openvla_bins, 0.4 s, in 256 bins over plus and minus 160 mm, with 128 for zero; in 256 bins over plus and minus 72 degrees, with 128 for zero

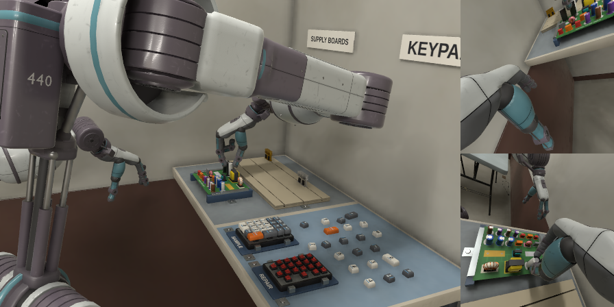R -1 27 1340, -3 95 32, -99 -8 14, 5, tips 22 39 153, 24 75 155, 9 55 79. L -341 117 1334, 0 93 37, -57 30 -76, 119, tips 21 14 152, 30 -130 154, 6 -130 154. Base. Camera 528, 2 -95 -32

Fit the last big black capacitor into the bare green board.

128 125 127 128 128 128 0 128 128 128 128 128 128 128 128 128 128 128 128 128 128 128 255 128 128 128 128 128 128 128 128 128 128 128 128
